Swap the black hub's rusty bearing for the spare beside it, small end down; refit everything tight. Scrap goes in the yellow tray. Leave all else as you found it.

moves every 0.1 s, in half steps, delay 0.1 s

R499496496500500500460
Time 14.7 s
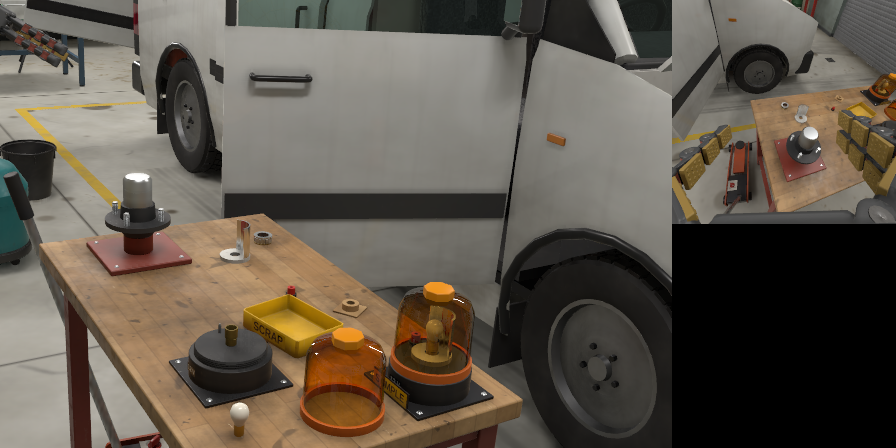C520 R368577691586550511523482404132e314485595

R503506490502500502460
R511522479501500504460
R523542465503502507500
R535558453506502511500
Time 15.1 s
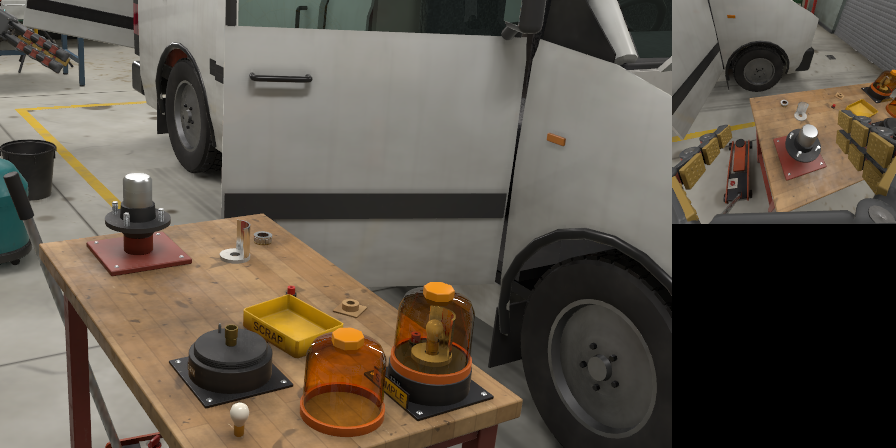C520 R370581689585552511523483404130e314485594

R540570445508504515460
R541574443508504517465
R540576445507504519500
R542574448507504519500
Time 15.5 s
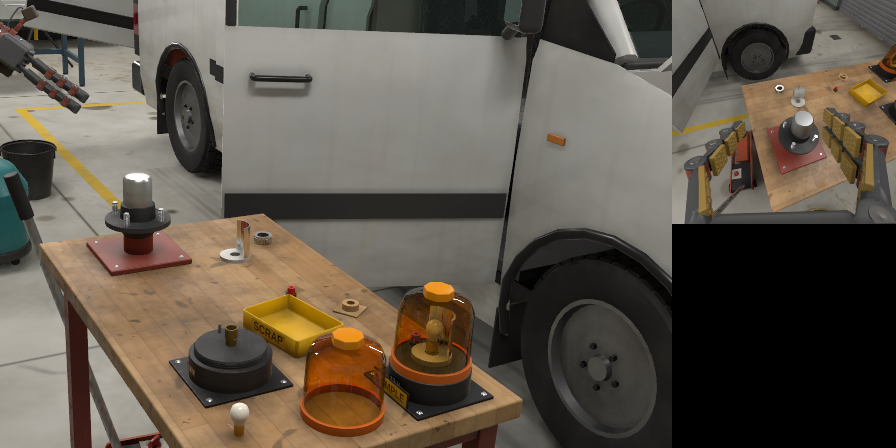C520 R379596678579560512522491403099e316486590

R542570452508504517500
R541568456506504515500
R536558465504504513500
R530544476503502508500
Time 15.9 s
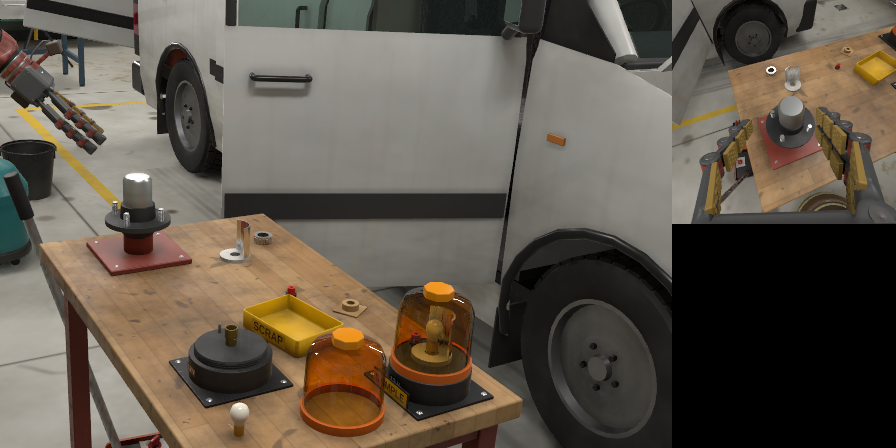C520 R388612668571569513519498402086e318487590

R518524487
hold
hold
R498496498
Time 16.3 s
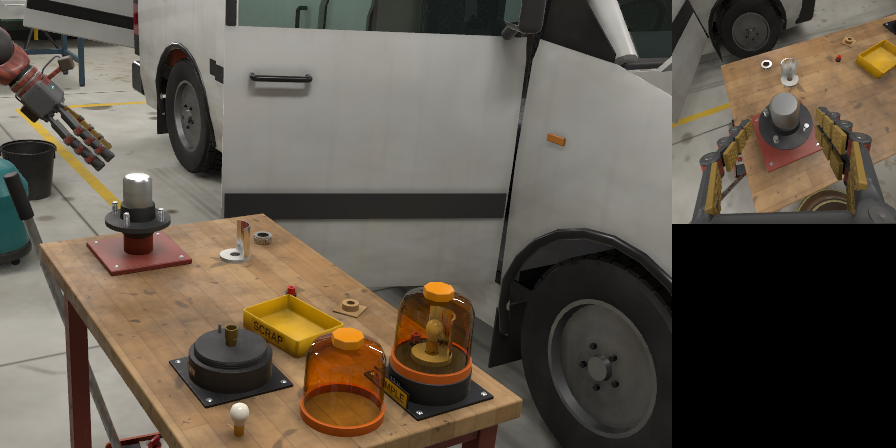C520 R392617666569571513519500402086e320489592

R500498498500502500496
R508504499
R518516501
R530530502
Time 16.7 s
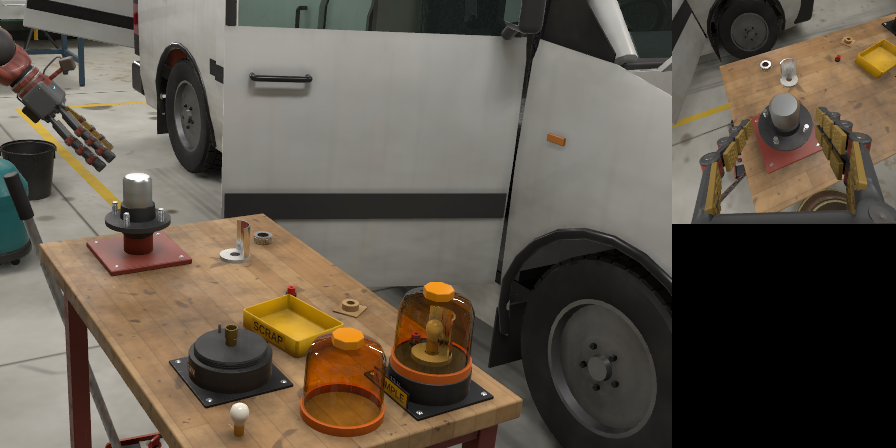C520 R393618667569571513518500402086e320489593

R542542504
R546544507
R542538504
R534532503
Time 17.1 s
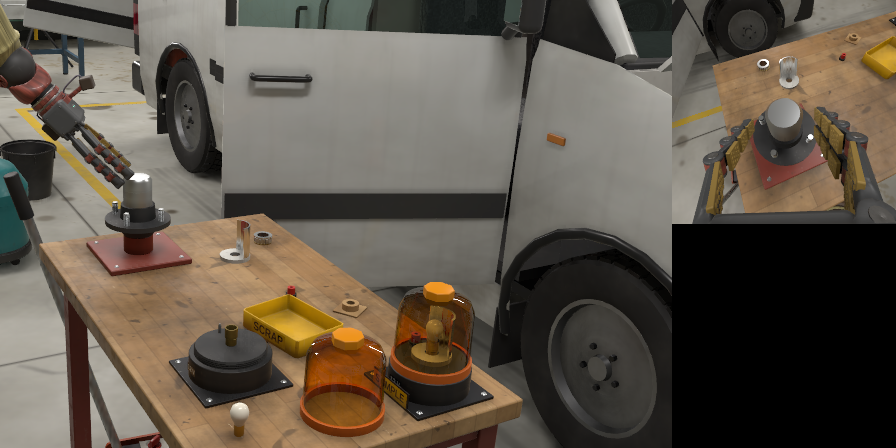C520 R402627668569571512518500402082e326493602

R530530502
R528528504
R524522504
R514512500
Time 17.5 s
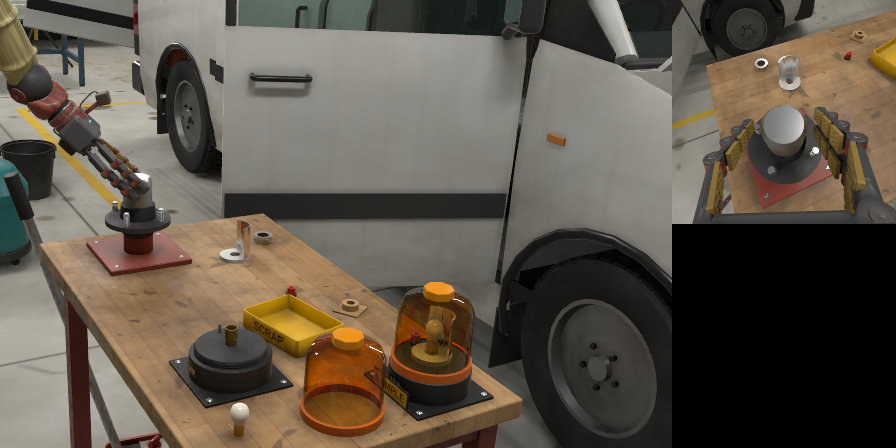C520 R409634669569571513518500402082e331497609

R504502499
hold
R498496498500500500460
R498498498500500500460
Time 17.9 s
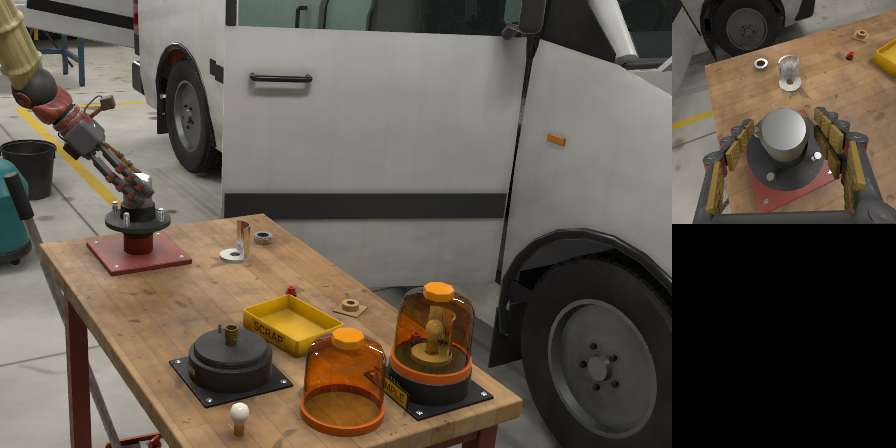C520 R410636670569571513518500402082e333499610

R500498498500500500460
hold
R501496496502500500460
R499496496502500500460
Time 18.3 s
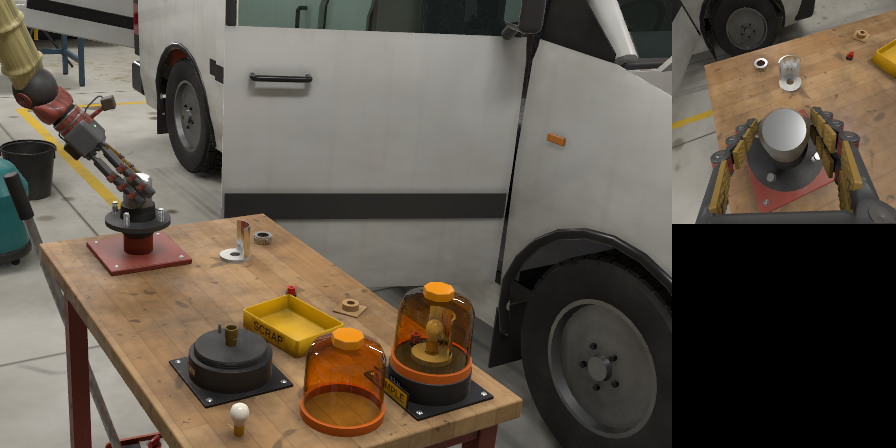C520 R410636670569571513518500402068e333499610

R498496498500500500466
hold
hold
hold
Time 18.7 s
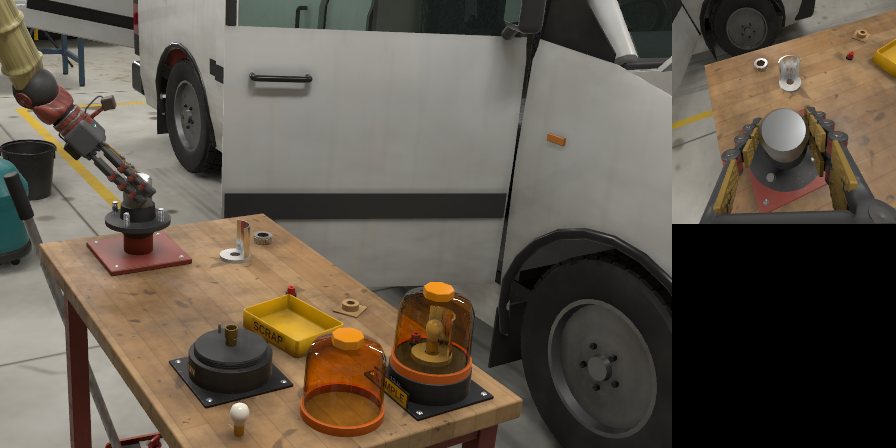C520 R410636670569571513518500402056e333499610

hold
hold
R498480498
R498462498
R496448497
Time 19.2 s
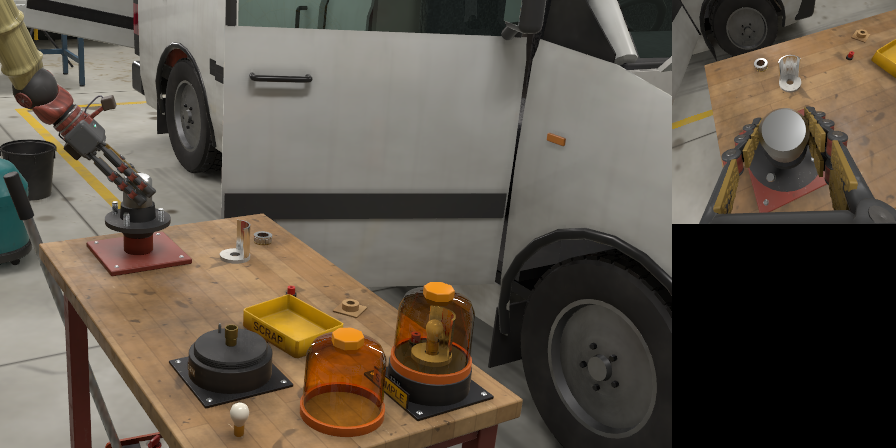C520 R410635670569571513518500402056e333499610

R499450496
R501452496
R501452496
R504456488
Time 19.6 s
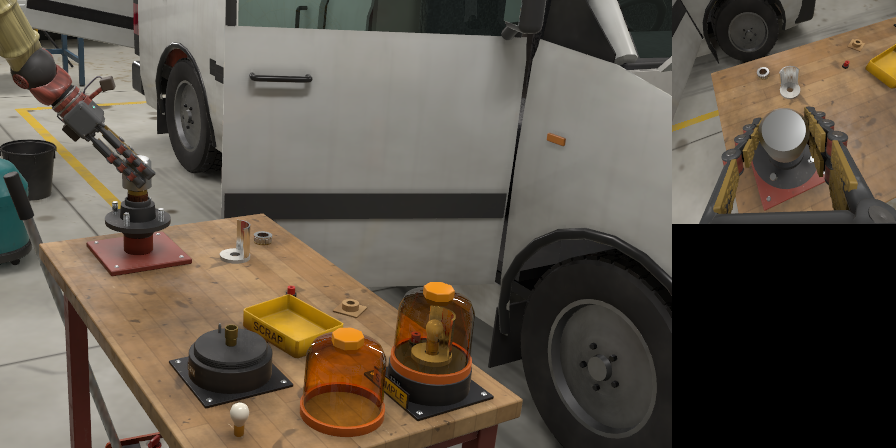C520 R410625670569571513519500402056e329493604

R510464475500502500500
R524486449500504500500
R533510424500506500500
R541534411500508498500
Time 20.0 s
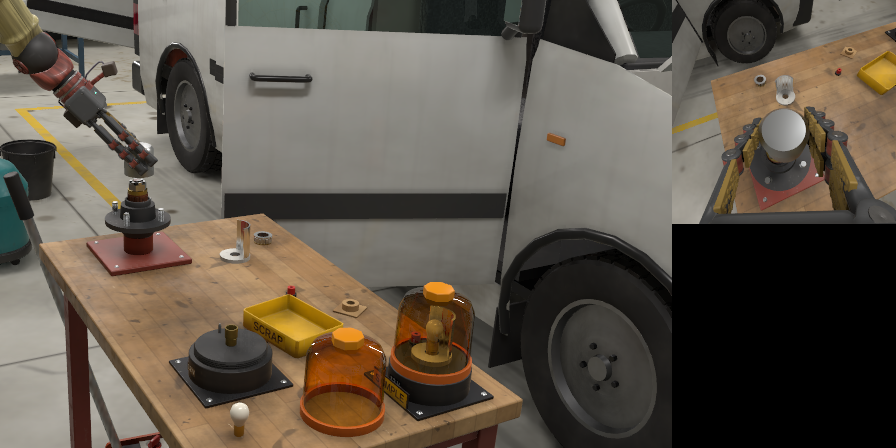C520 R413619665569571512517500402056e327490598

R539548411500508498500
R537562416500510500500
R533572426500510500500
R530584434498510500500
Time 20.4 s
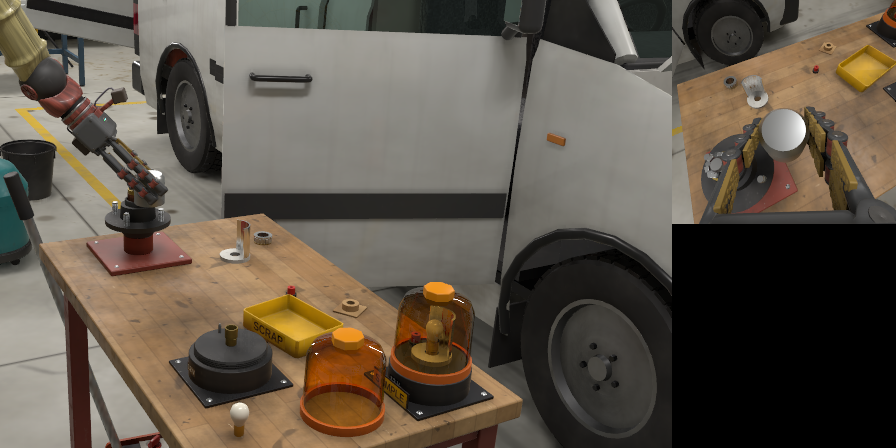C520 R422629647570571509512501401056e331495595

R525590443498510498500
R516592458500510498500
R510590471
R504574484500504500500
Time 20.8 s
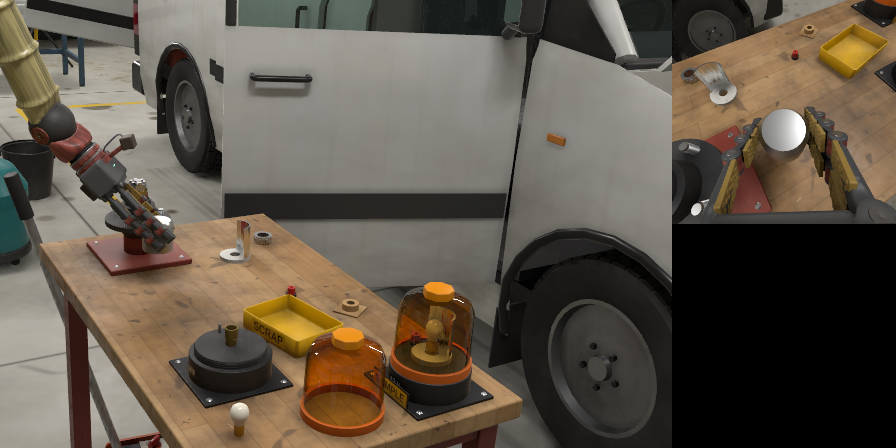C520 R427648635570571503505500400056e340507600

R499558492
R496542497
R496532497500500500522
R498518498
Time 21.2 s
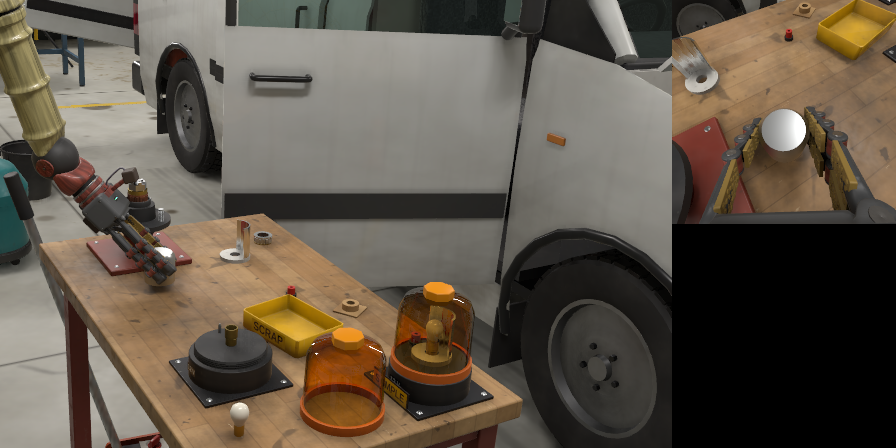C520 R428662633570571502503500400056e347516605

hold
R498500498
hold
hold
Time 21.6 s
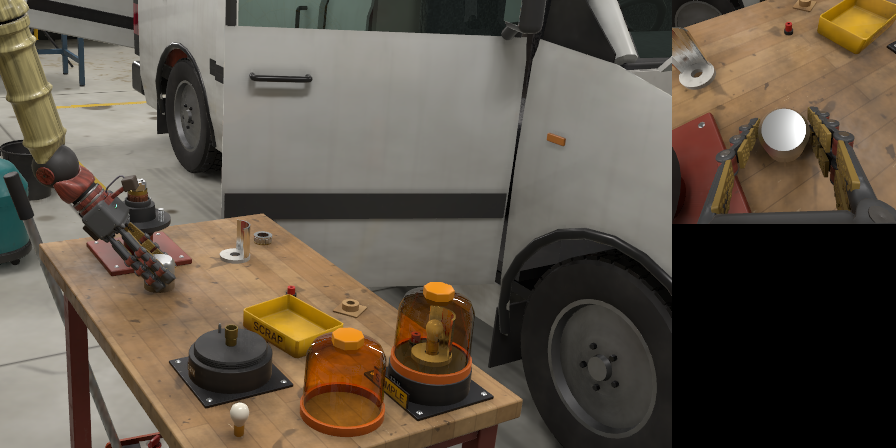C520 R428665633570571502503500400069e348518606

hold
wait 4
R498496498
R499494496
hold
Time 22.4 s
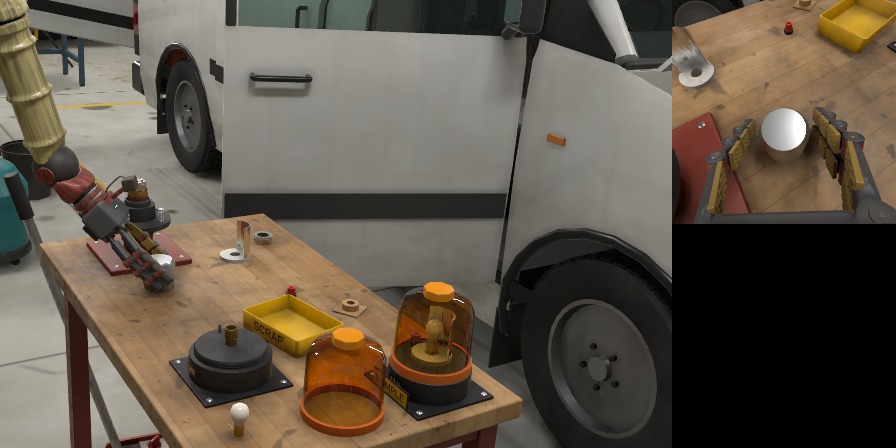C520 R428665633570571502503500400078e348518606

hold
R498496498
hold
R498494498
R498480498
R498460498
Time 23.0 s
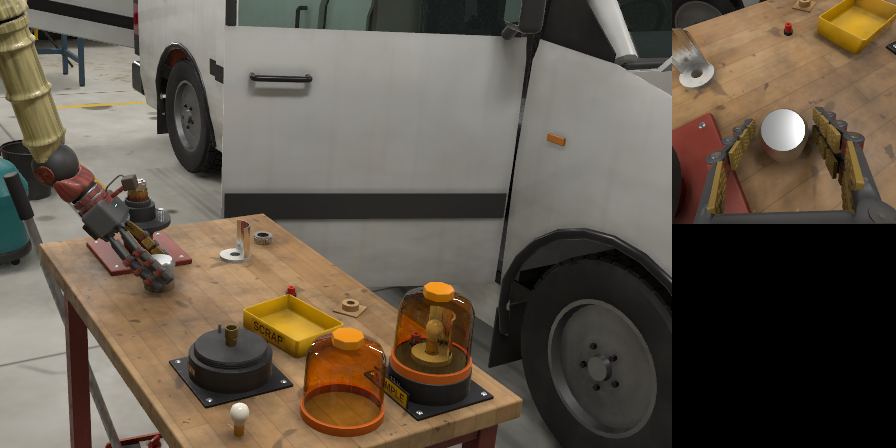C520 R428664633570571502503500400078e348518606

R498444498
R498440498506504501500
R496440501527530506500
R495442505553558514500
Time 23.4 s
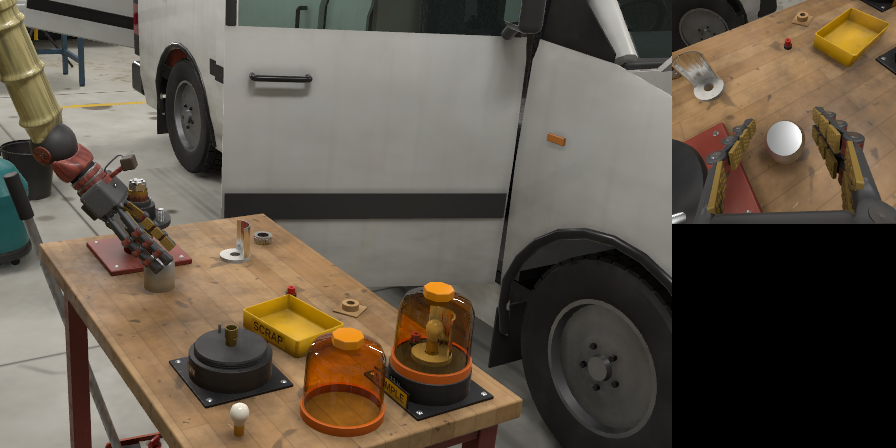C520 R428653633570572502499504400078e343511602

R492448511566574518500
R492456515566580518500
R489460519564582520500
R489464521562584519500
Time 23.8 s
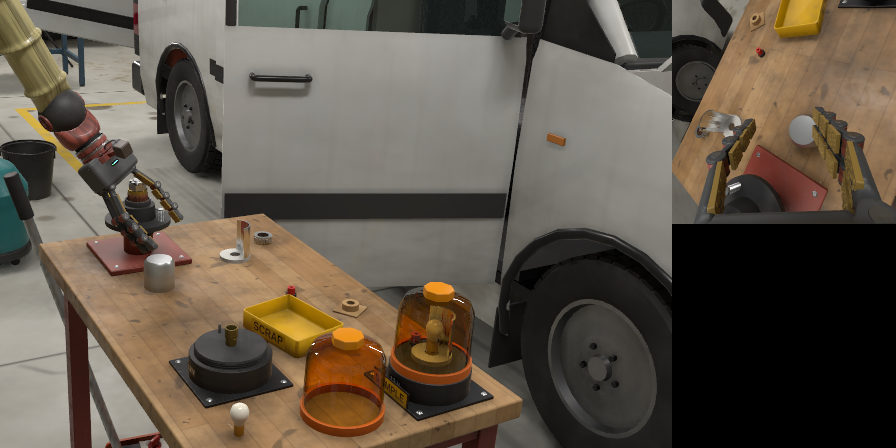C520 R426643636562579501448542426078e337503596

R489468521560586519500
R487472520558588519472
R487472520554588518500
R487474520550590518500
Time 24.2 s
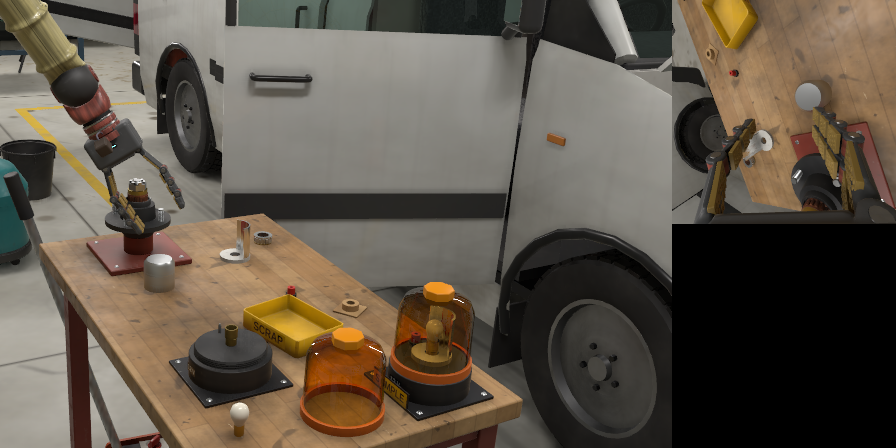C520 R424637641551586501414551494078e336498596

R487474522548592517500
R487476522546592519500
R485478522544592519500
R487480522540594518500
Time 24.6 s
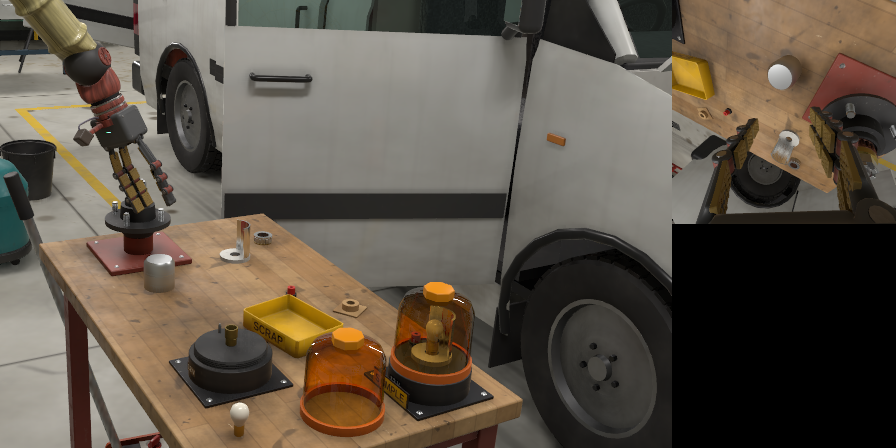C520 R421632646540591501430530564066e336495596

R485480522536596517500e512498512
R484478524534598517500e512498514
R484480524532598519500e512500514
R482482524530598519500e514504514
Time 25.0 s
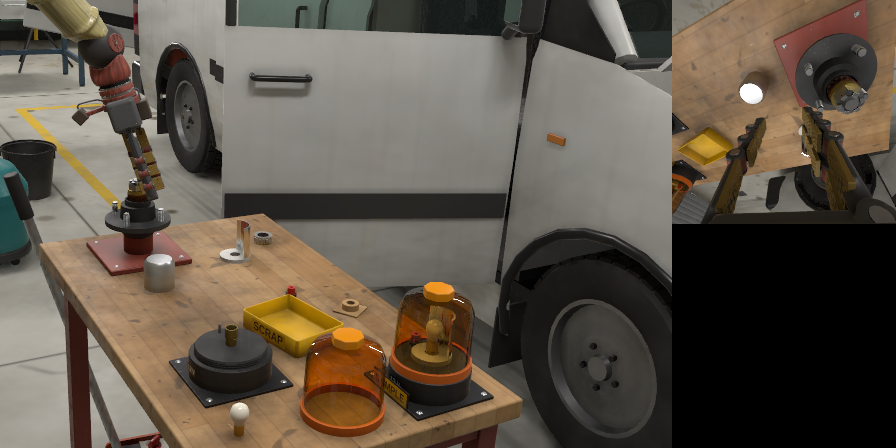C520 R418628651529596500490503599050e337494598

R484480526526600518500e514504516
R484480528522602517500e515506518
R481482530518602517500e517506521
R481482532516602516500e517506521
